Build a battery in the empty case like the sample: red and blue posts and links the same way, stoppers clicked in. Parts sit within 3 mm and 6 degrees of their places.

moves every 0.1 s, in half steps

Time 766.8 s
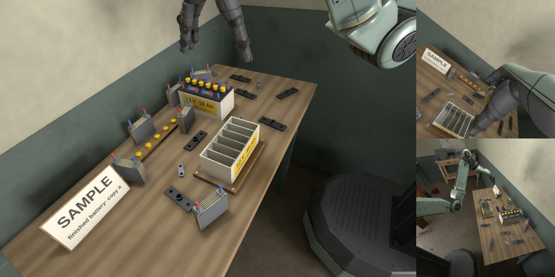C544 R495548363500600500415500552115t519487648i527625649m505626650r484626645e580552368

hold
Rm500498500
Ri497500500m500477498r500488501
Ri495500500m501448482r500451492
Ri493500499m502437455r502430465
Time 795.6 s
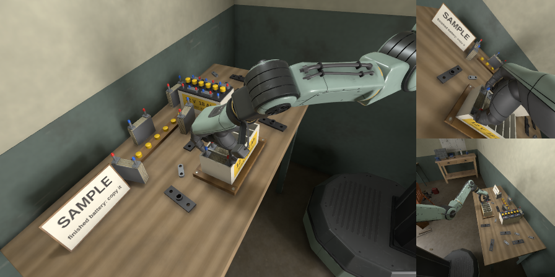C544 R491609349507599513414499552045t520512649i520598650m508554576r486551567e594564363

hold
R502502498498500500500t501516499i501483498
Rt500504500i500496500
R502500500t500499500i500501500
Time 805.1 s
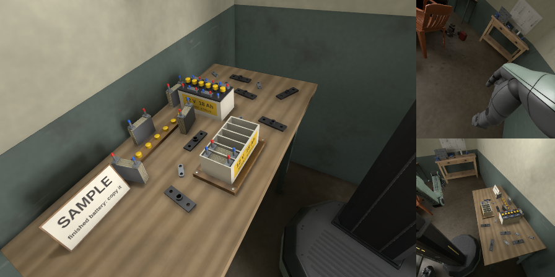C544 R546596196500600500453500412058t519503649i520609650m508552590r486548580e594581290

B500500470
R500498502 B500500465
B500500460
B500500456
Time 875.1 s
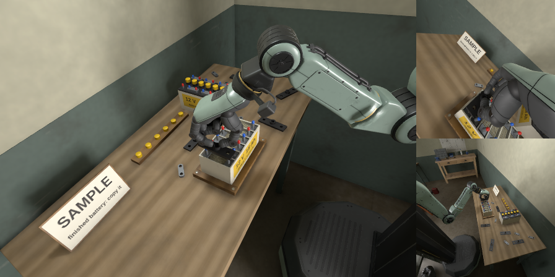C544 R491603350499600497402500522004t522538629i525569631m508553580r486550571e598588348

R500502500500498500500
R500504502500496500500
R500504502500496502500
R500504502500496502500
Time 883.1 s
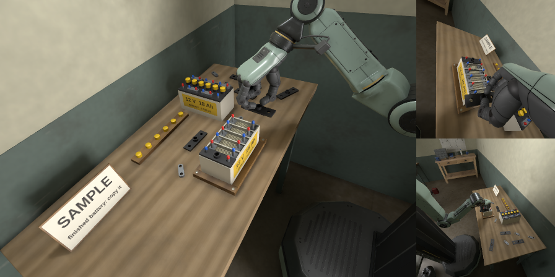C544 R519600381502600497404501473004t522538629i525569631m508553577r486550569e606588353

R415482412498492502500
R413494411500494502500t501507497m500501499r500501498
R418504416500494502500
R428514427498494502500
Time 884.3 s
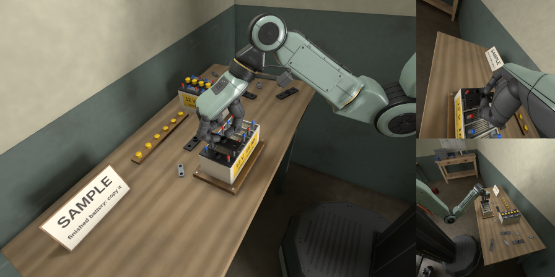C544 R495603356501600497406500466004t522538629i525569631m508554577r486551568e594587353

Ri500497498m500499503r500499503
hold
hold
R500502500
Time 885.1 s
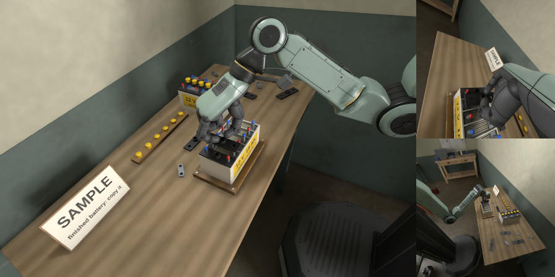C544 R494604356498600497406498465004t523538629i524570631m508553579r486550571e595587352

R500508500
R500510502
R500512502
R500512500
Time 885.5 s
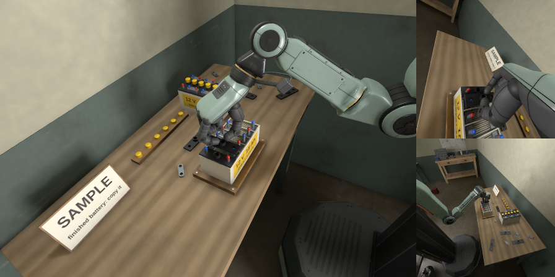C544 R494607356498600497406497465004t523538629i524570631m508553579r486550571e597587352

R502512500
R502510500
R500510500
R500512500
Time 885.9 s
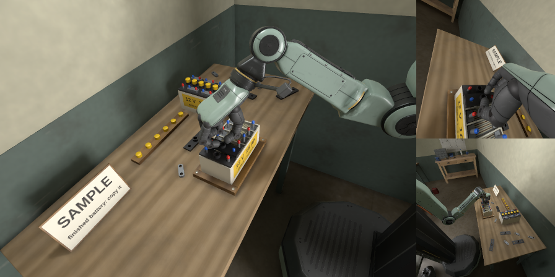C544 R494609356498600497406497465004t523538629i524570631m508553579r486550571e598588352

R500512500
R500510500
R500510500
R500508500
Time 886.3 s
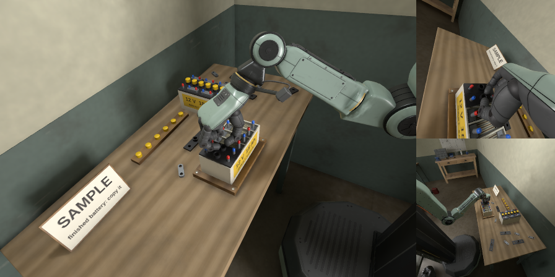C544 R494611356498600497406497465004t523538629i524569631m508553579r486550571e599588352

hold
Ri501496499m500500501
Rt500505498m500501500
Ri501495498m500501498r500501499
Rt500503499i500497499m500500499r500500499
R500502500t500500499i499500500m500499501r500499500
R500500502498500498500t500499500i500501500r500499501
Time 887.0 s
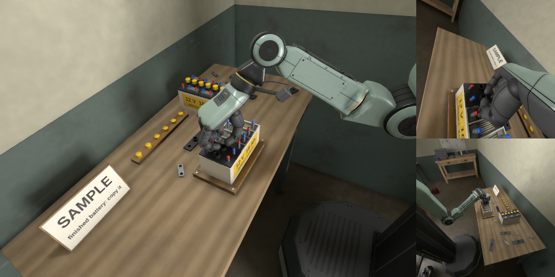C544 R494611356498600497406497465004t523538629i524569631m508553579r486550570e599588352

Rt500499500
Rt500498500i500502500
Rt500498500i499503500
Rt500497500i499506500
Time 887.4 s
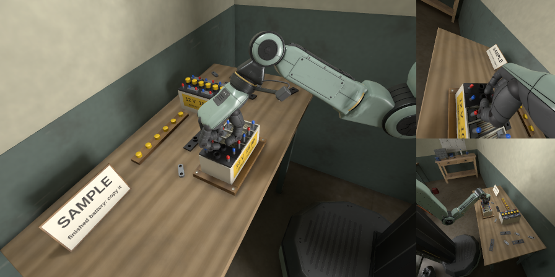C544 R494611356499600496406497465007t523536628i524570630m508553580r486550571e598588352

Rt500500501i499504500
R498488500t500498500i499508500m500500501r500500501
R498470502500500500500t500498500i499510501m500500505r500499504
R484458519500498500500t500498500m500500507r500499506
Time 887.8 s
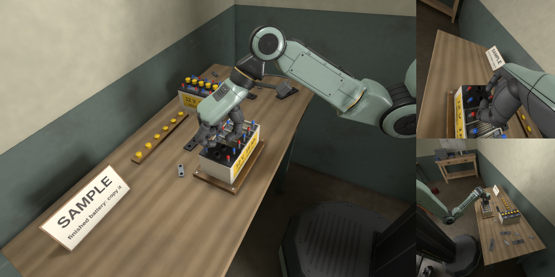C544 R494607357498600496406497465014t522534629i523580630m508552583r486549574e597588352

R467458540500496498500t499500500i500501500m500500506r500499506
R447476564500494498500t500501500i500498500m500500504r500500504
R432500585500492498500
R431530591500492498500m500500502r500500501
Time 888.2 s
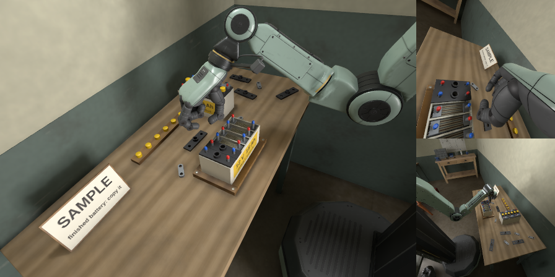C544 R482604372500600496408498460013t522534629i523579631m508552589r486549579e582583360

R438554587500494498500i500499500r500500501
R454572570500496498500
R471582547502496500500
R486572526
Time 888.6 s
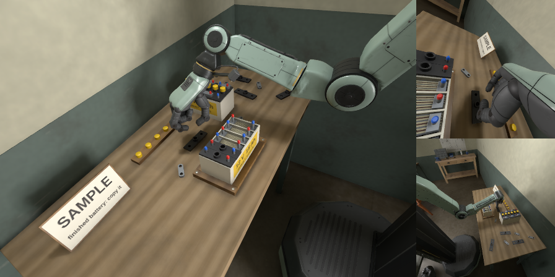C544 R473620386502600496410500456012t522534629i523579630m508552590r486549580e572578368

R494550509
R498526502
R500512498
hold
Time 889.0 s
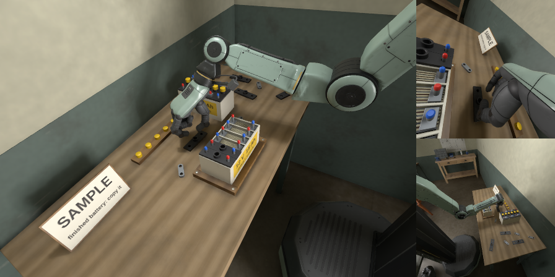C544 R472625386501600497410500457012t522534629i523579630m508552590r486549580e573579368

hold
hold
R502508500
R502518500
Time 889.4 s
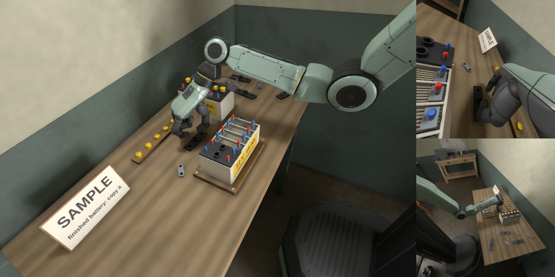C544 R472626386501600497410500457012t522534629i523579630m508552590r486549580e573579368

R502524500
R500526500
R500522500
R500516500
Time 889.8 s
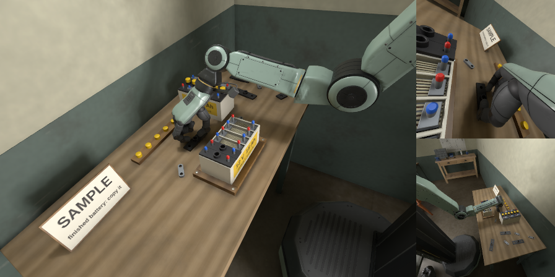C544 R472631386501600497410500457012t522534629i523579630m508552590r486549580e573579367

hold
hold
hold
Rt500503500i501497500
Rt500504500i501495500
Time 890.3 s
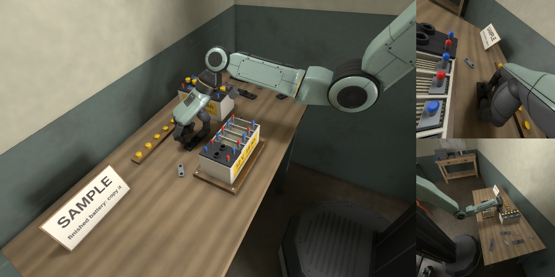C544 R472632386501600497410500457010t522536629i524577631m508552590r486549580e574579367

hold
Rt500502500i500495500
Rt500502500i500495500
Ri500495500
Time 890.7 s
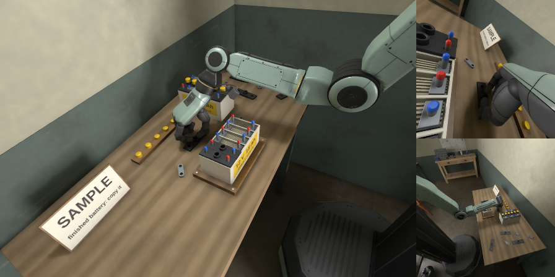C544 R472632386501600497410500457004t522539629i524571631m508552590r486549580e574579367

Rt500497500i500498500
Rt500500499i500498499m500500499
Rt500503498i500498498m500500497r500500497
Rt500504498i501496498m500499496
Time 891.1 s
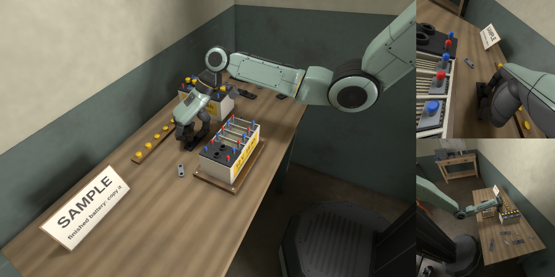C544 R472632386501600497410500457004t522538628i524570630m508552588r486549578e574579367

R500492498t500505498m500500496r500500496
R500474498i501495498m500500496r500500497
R502448498500506498500t501506498i501494498m500500496r500500497
R508422493500512498500t501507498m500500496r500500497
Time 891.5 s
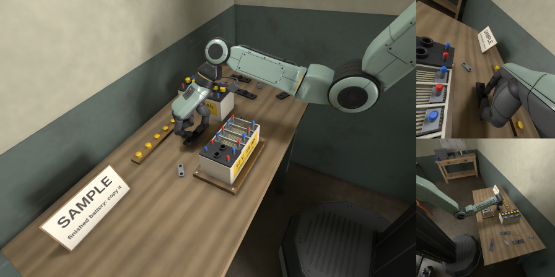C544 R473624386502600497409500460004t522538629i525569631m508552582r487549574e574579367

R515412487500524500500i501494497m500500496r500501497
R525416479500538500500
R530422474500548500500m500500497r500501497
R534432469500556498500
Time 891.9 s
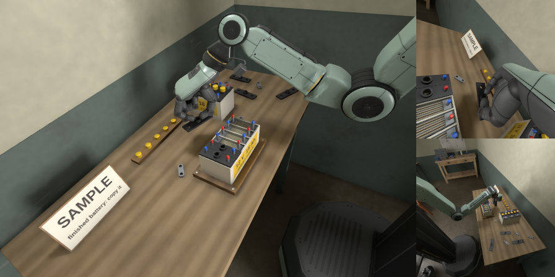C544 R478606381500600497401500489004t522538629i524569631m508552578r486550570e580582362

R538444465500562498500t501507497m500501498r500501497
R541458464500566500500
R541468464500568500500
R541478464500568498500m500501499r500501499
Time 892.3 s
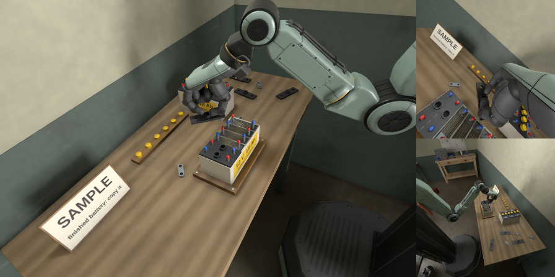C544 R487597374498600497408499538004t522538629i524569631m508553577r486551568e588586354

R541486464500568498500
R541496464500568498500
R541506464500566498500
R536518469500558498500
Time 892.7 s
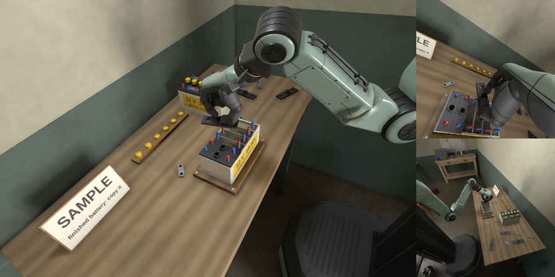C544 R496596366497600498437500578005t522538629i524569631m508554576r486552567e592587348

R528528474500548498500
R518534483500532498500
R508532492500516498500
R505520497
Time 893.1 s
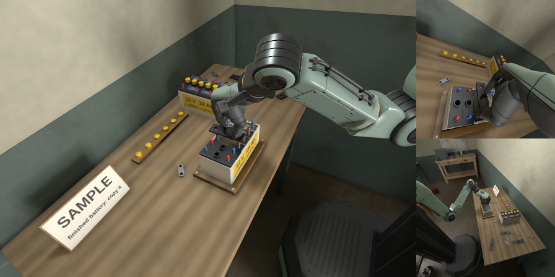C544 R499602363497600499454500589005t522538629i524569631m508554576r486552567e594587346

hold
R500500500
hold
hold
R500502500498502502500
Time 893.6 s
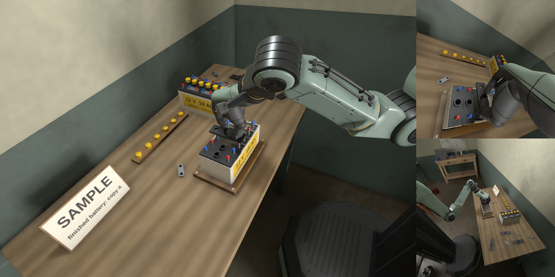C544 R499603363497600499455500589005t522538629i524569631m508554576r486552567e594587346

R504504501495502503500
R506504501495500505500
R504504501495500505500
R502506500495502505500
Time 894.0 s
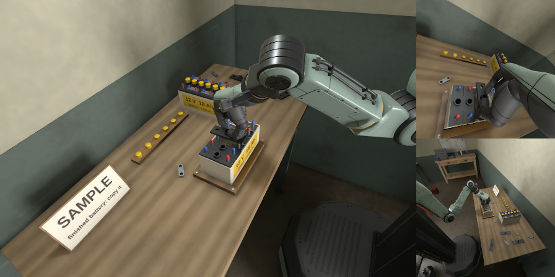C544 R500604363494600495455502590005t522538629i524569631m508554576r486552567e596588346

R500510500
R500512500
R500512500
R500510500
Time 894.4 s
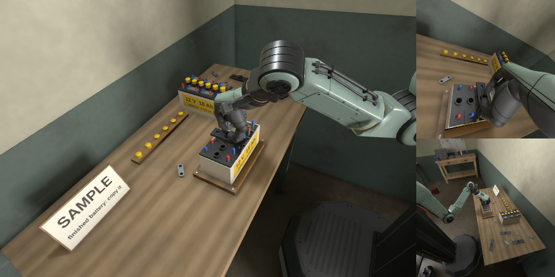C544 R500607363493600494456502590005t522538629i524569631m508554576r486552567e598588347

R502510498
R500510498
R500512498
R502514500
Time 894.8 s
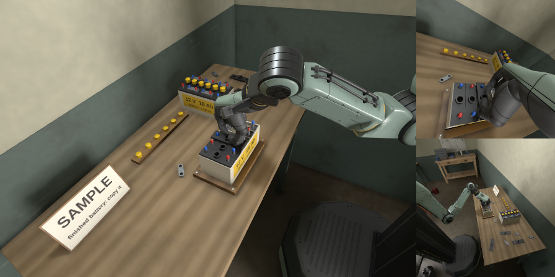C544 R500609363493600494456502590004t522538629i524570631m508554576r486552567e599588347

R502512500
R500510500
R500510498
R500510498
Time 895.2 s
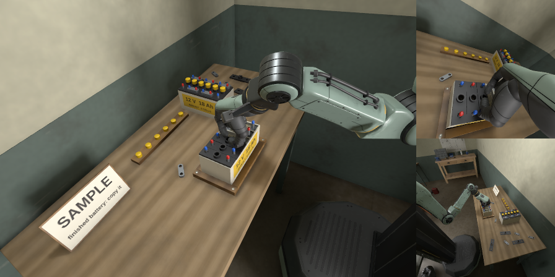C544 R500612362493600494456502590004t522538629i524570631m508554576r486552567e600588347

R500506500
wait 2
R500502500t500503499i500497499
R500502500500500502500t500501500i500499500
Rt500499500i500501500
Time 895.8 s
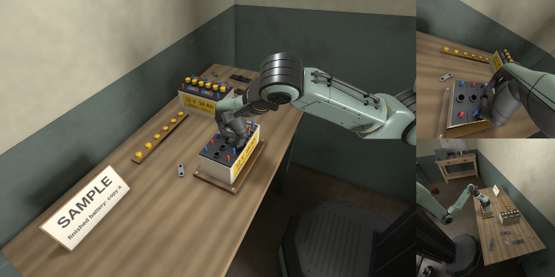C544 R500612362492599494456502590005t522538629i524570631m508554576r486552567e601588347

R502500500
Rt500498500i500502500
Rt500498500i500502500
Rt500496500i499505500
Rt500498500i499505500
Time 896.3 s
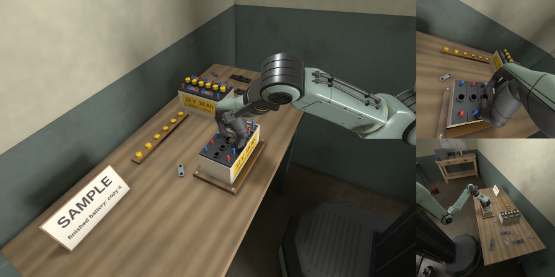C544 R500612362492599494456502590008t522535629i524571630m508554576r486552567e601588347

Ri499505501
R499494504t500499500i499507501m500500501r500499501
R501476506i498510501m500499506r500498506
R504462519i498510501m500500507
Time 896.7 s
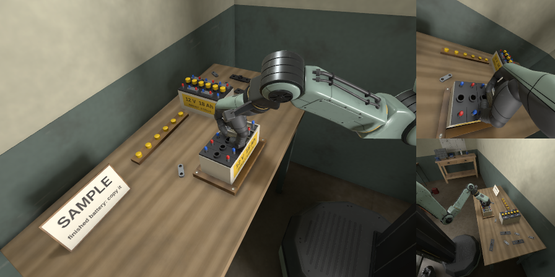C544 R500609363492600494456502590013t522534629i523578630m508554578r486550569e600588347

R512456550500502500500i499504500m500500507r500499507
R521462582500504498500i500498500m500500507r500499506
R527474608501506496500i501496500m500499506r500499505
R530488621503506497500t500501500r500499503
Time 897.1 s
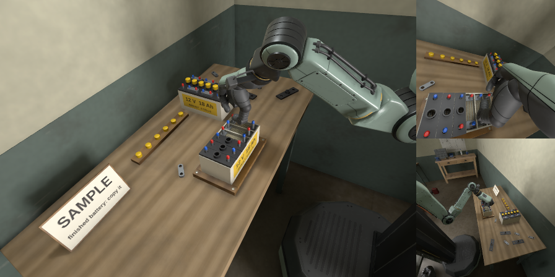C544 R505602379493600494458502591014t522533629i523580631m508553588r487549578e599588349

R532498626502506498500r500500502
R532506626502508498500
R532512626505508497500
R531520628505506497500m500500501
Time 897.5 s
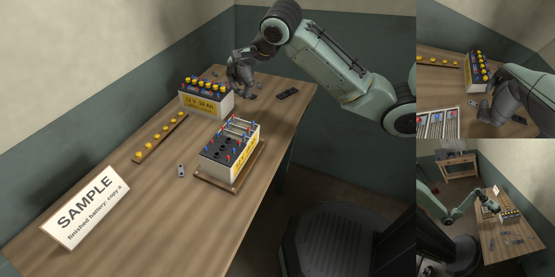C544 R512602407495600495462502593012t522534629i524579631m508553589r486549580e599588354

R530526625504506499500
R530534623504506499500
R531546620504506499500
R527556610504506499500
